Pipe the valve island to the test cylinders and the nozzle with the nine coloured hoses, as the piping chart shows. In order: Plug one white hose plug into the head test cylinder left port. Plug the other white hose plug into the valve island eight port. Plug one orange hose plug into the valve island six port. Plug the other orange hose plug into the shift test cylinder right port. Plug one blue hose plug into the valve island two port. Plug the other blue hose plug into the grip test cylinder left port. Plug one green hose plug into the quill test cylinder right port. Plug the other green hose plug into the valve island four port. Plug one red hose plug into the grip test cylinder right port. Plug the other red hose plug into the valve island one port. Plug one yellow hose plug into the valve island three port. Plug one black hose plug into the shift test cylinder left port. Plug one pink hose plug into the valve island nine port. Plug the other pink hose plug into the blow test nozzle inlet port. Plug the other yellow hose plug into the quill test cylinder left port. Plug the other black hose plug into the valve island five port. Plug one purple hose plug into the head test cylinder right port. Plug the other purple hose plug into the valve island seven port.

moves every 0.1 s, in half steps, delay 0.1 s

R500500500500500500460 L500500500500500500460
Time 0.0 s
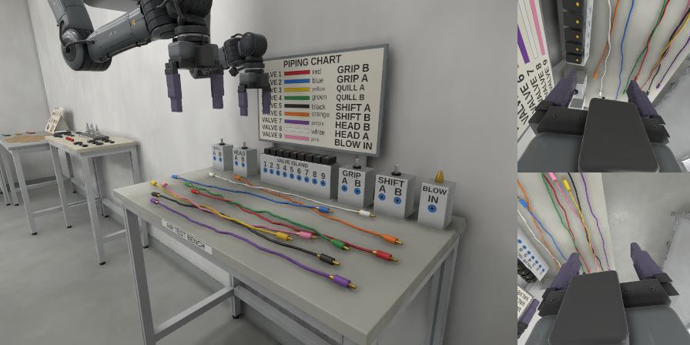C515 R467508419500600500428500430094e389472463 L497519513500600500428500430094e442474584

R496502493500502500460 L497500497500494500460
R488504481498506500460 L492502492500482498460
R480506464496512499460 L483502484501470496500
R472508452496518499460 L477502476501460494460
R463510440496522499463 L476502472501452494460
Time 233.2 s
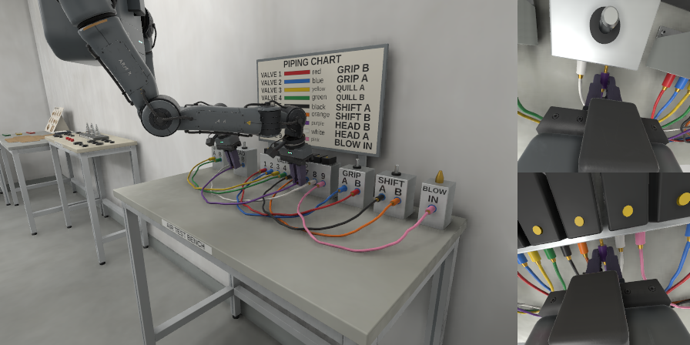C515 R531573487515597518569503428014e436513452 L475573544524596512570491429014e385519583

R510498511 L512500509
R512498511 L510500511
R512498511 L511498513
R513498513500500498500 L513498515
L513498513
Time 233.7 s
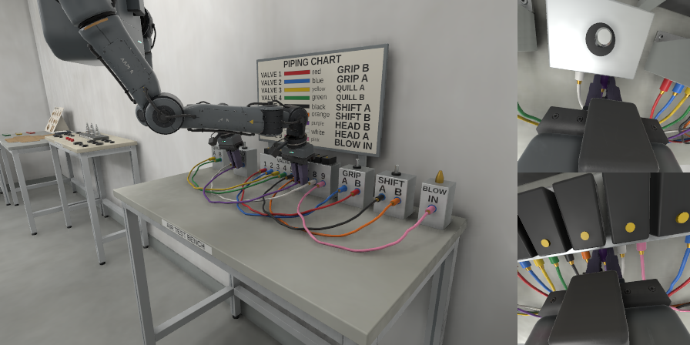C515 R533573489515597519570504428014e439512453 L477573546523597511569491428014e385520581

hold
hold
R511496513503500497500 L515496516503498497500
R518492521503500495500 L521494524
R524490528506500493500 L529492532503498495500
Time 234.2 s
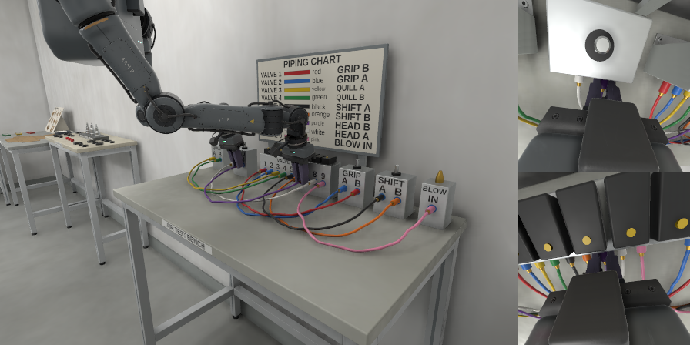C515 R533573489516597519570503428014e439511454 L478573546523597511570491429014e385520580

R529488534506498493500 L534492539506496493500
R529486536 L534492537
R522488528 L529492532
R513494515503500497500 L517494516503498497500
R502498500500500500500 L503498503500500500500
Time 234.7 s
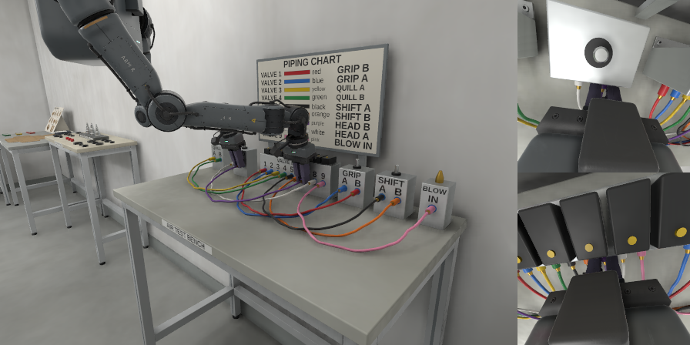C515 R534573490516597519570503428014e441510454 L479573547523597511570492429014e386520579

R497502495500500502500 L497500495500502500500
R495502495 L495500495
R498502500 L500500500500500500500
R503500505502500500500 L503498505
R503498505 L505498505
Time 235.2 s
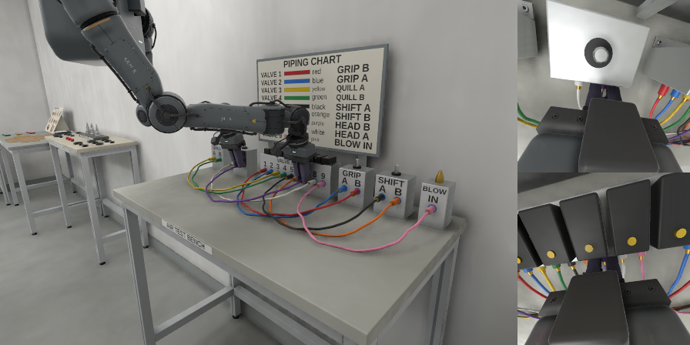C515 R534573490515597519570503428014e440511454 L479573547523597511569492429014e385520579

hold
hold
L501500502
hold
R501498502500500498500
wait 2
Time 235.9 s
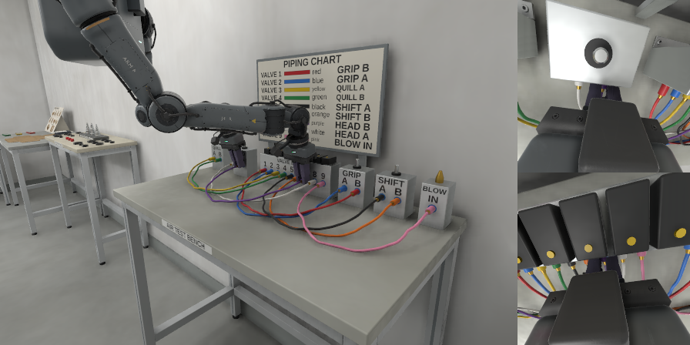C515 R534573490516597519570503428014e440511454 L479573547523597511569491428014e385520579

hold
hold
hold
R501498502500500500510 L501500502500500500510
R501498502500500500507 L501500502500500500507
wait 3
R500502500
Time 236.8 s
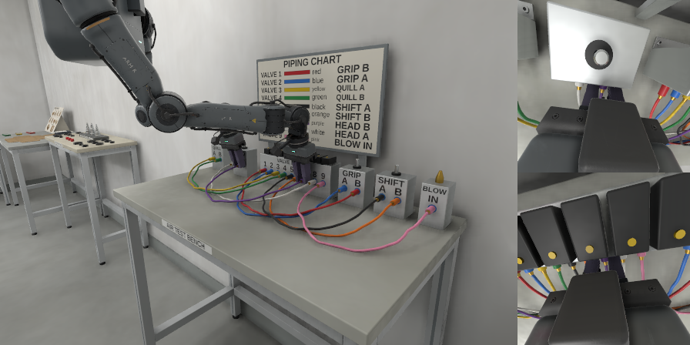C515 R535572491516597519570503428021e440511454 L479573548523597511569492428021e385520579

R499498498 L497496497
R494482492 L493480494
R490470489502500500500 L489468493
R494478492 L493478496
Re493500513 L499492498
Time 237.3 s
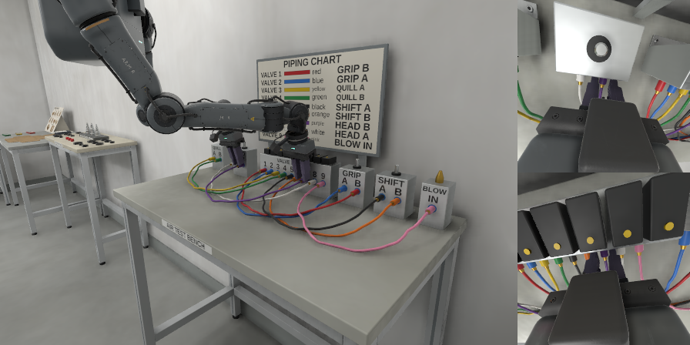C515 R534569489516597520569503428021e438512454 L478569547523597511569491428021e385519581

L500498498
R498498500500500500530e492500515 L498498500500500500530
R482474479e473510508 L479474483
R458444459 L455442463
R444438443 L440436451
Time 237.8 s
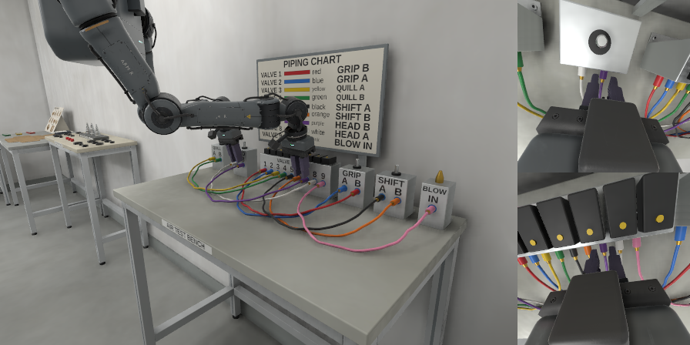C515 R532565487516597520570504428026e435513457 L476565545523597511569491428021e386519584

R439446438 L435446443
R450460449 L447460454
R465474465 L464474469
R482486481 L481486483500500502500
hold
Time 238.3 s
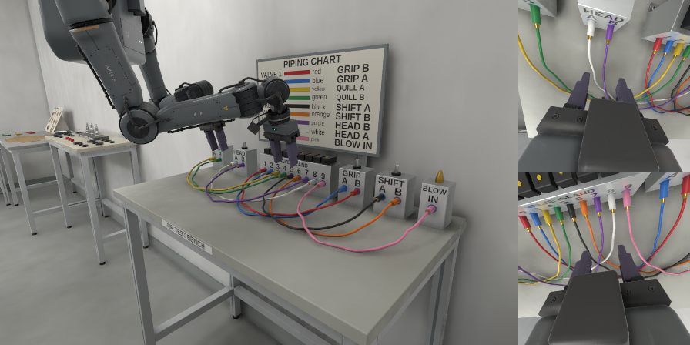C515 R518552474516597520570504428051e421518455 L461552533523597511569491428051e394514596

hold
hold
hold
hold
hold
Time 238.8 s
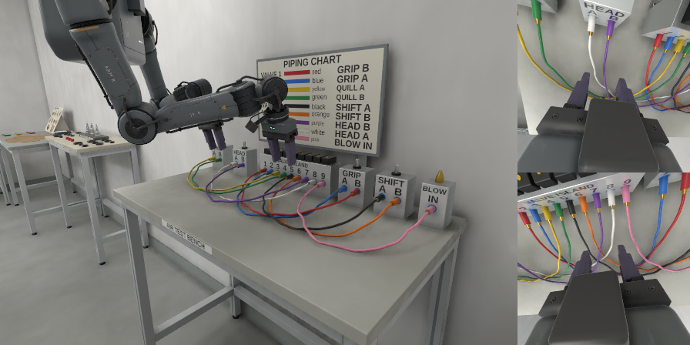C515 R518552473516597520570504428051e421518455 L461551532523597511569492428051e394514596

hold
hold
hold
hold
hold
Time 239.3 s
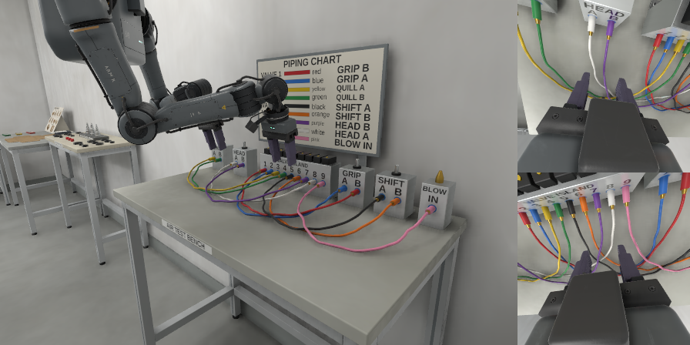C515 R518552473516597520570504428051e421518455 L461551532523597511569492428051e394514596

done
